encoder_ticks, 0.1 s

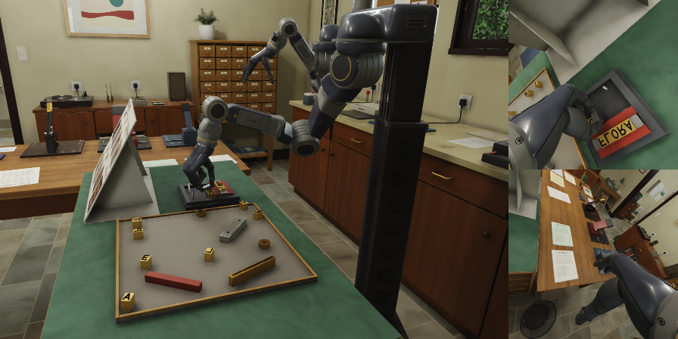R joints 93 72 -43 122 75 -108 27, 340 -401 312, 0 0 -100, 97 -26 0, 96, tips 15 -12 123, 21 106 124, 4 106 125, -13 107 122, -28 104 102. L joints -55 43 67 92 -40 -92 1, 477 134 44, -34 -14 -93, -88 -31 37, 8, tips 15 -29 124, 15 -61 125, 7 -45 63, -10 -42 56, -22 -42 51. Torso joints 582. Base. Camera 297 1156 446, 3 -95 -32, -100 -4 2
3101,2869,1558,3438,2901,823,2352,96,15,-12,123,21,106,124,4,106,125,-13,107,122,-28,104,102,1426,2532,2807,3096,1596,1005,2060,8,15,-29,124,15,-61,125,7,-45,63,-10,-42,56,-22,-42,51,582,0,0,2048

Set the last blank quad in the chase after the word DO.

3101,2869,1558,3438,2901,823,2352,96,15,-12,123,21,106,124,4,106,125,-13,107,122,-28,104,102,1422,2522,2814,3090,1604,1017,2066,0,16,-44,119,17,-47,120,7,-45,63,-11,-42,57,-21,-42,50,582,0,0,2048
